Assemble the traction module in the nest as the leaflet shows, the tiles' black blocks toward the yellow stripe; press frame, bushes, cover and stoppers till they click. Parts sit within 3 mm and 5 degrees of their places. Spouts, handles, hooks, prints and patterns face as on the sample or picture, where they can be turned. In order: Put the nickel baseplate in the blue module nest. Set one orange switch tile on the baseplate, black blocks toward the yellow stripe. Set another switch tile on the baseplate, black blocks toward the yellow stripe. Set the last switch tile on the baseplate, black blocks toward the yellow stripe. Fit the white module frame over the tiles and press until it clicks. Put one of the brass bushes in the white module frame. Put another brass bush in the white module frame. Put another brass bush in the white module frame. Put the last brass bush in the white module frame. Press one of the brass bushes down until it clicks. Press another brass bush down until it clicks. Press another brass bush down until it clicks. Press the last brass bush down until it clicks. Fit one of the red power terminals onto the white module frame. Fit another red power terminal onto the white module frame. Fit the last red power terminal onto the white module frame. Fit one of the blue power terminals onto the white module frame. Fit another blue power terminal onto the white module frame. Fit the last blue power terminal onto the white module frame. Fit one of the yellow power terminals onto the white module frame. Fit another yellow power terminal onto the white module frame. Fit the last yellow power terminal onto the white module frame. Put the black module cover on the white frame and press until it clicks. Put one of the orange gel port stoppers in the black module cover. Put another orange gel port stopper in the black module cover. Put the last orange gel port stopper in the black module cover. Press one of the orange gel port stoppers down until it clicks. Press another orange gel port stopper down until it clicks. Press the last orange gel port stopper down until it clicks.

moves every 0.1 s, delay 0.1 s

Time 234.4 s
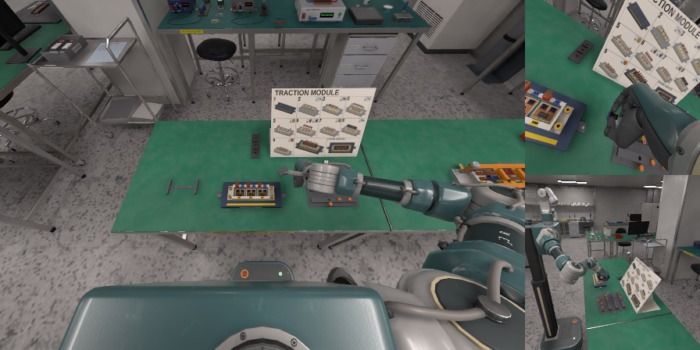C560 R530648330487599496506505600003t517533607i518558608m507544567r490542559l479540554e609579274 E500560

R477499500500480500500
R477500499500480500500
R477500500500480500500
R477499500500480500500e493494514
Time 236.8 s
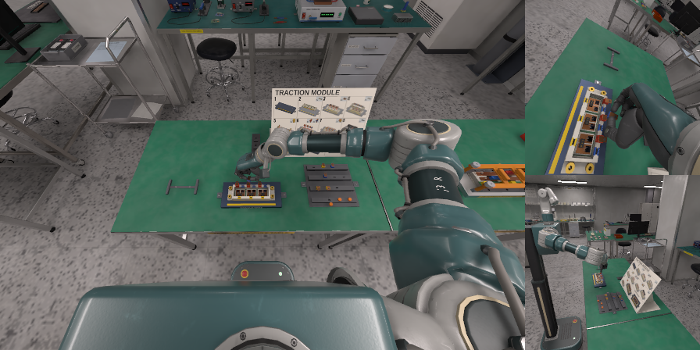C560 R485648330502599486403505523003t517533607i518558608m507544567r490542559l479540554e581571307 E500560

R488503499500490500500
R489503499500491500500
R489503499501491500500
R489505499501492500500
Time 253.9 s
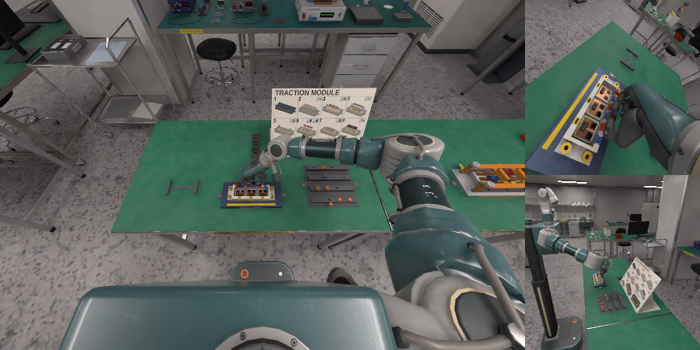C560 R490659330503599490400503500008t518530607i518562608m507543569r490541560l478541555e579579305 E500560

Rr500499503l501498503
Rl501499503
Rm499500501r500500502l500500502
hold
Rm500500501r500501501l500500501
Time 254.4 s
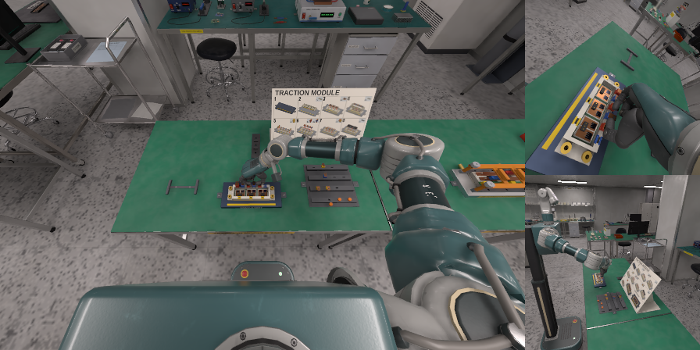C560 R490659330503599490400503500009t518530607i518563608m506543574r490539565l479539559e579579305 E500560

R499498499t499501499r500501501
R499491499
R502483499
R513479501
R527480505e521486492
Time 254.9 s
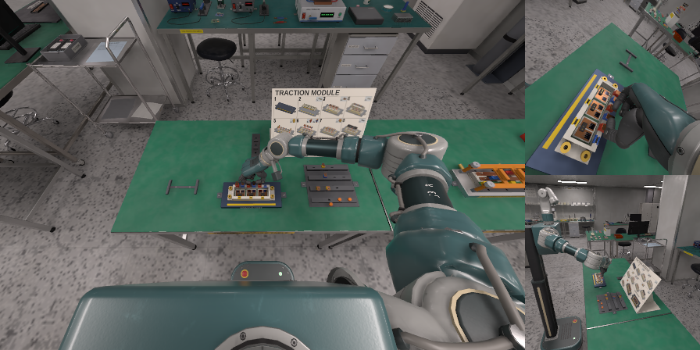C560 R490656330503599490400503500008t517530606i518563608m506543574r490540566l479539559e580577305 E500560

R540485508499500500500e527488486
R547492509e528493482
R552497509499500500500e528497479
R553499510e525498479
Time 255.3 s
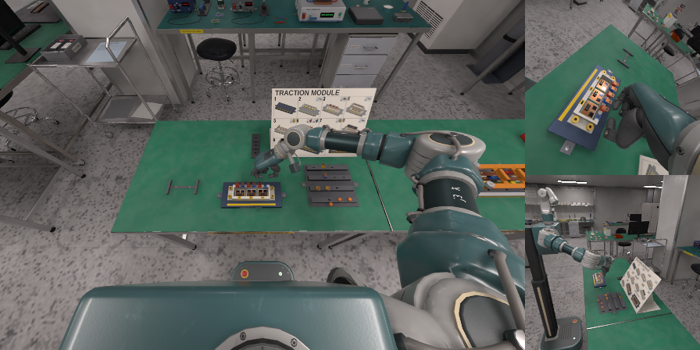C560 R505650333503599489400503500008t517530606i518563608m506543574r490540566l479539559e590572299 E500560

R554500511499500500500e522498480
R554500511e519498481
R554500510499500500500e517499482
R554500510e514498485
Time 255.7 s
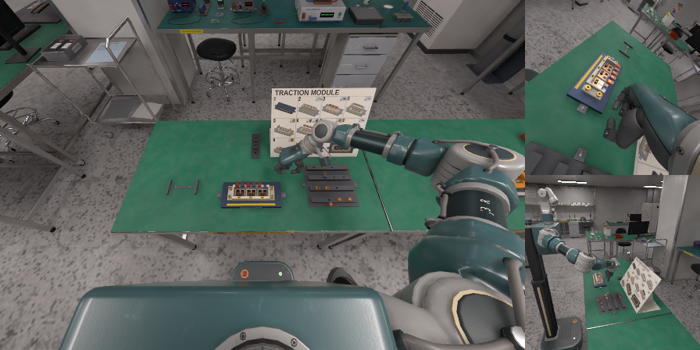C560 R527650338503599488400502500008t517530606i518563608m506543574r490540566l479539559e600571291 E500560

R554501510499500501500e511498488
R553501511
R549505510
R543509508
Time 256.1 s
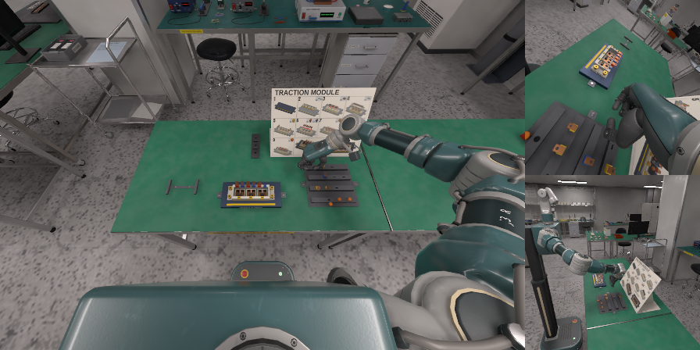C560 R550650343501599487400501500008t517530606i518563608m506543574r490540566l479539559e605570285 E500560

R533517506
R523522504
R511524502
R504520500
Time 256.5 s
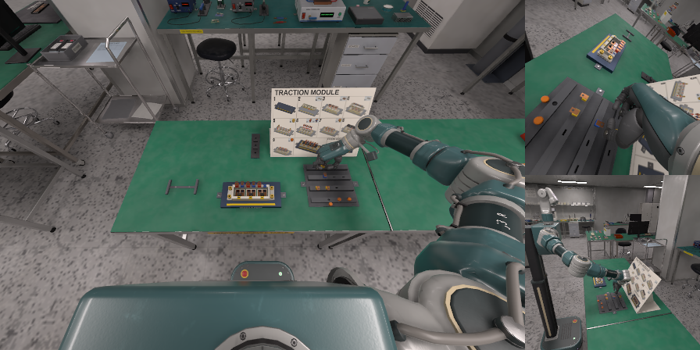C560 R564656346501599487400501500008t517530606i518563608m506543574r490540566l479539559e604574285 E500560

R499512499500500500500
hold
hold
hold
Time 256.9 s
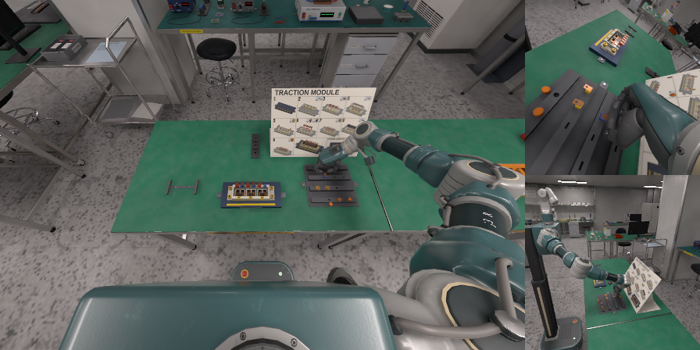C560 R566662346501599487400501500008t517530606i518563608m506543574r490540566l479539559e602577286 E500560

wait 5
R501503494
R503506491e502500498
R503509491
R501508495
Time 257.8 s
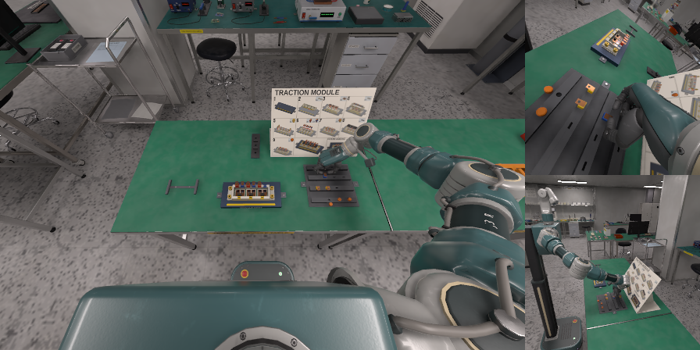C560 R567664344501599487400501500008t517530606i518563608m506543574r490540566l479539559e603577285 E500560

R499506497
R499502499
hold
hold
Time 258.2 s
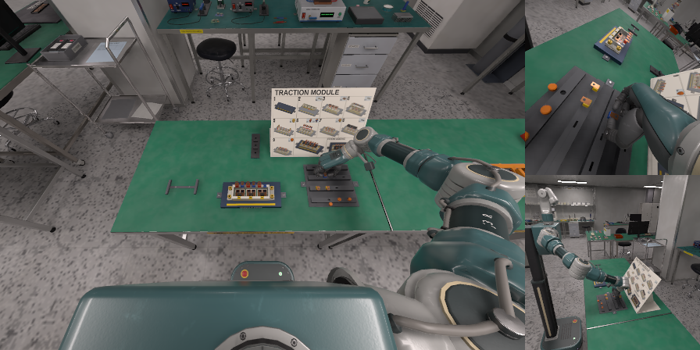C560 R567666343501599487400501500008t517530606i518563608m506543574r490540566l479539559e603578285 E500560

Rt500502500i500498500
Rt500505500i500495500
hold
Rt500502500i500495500
Rt500498500i500499500
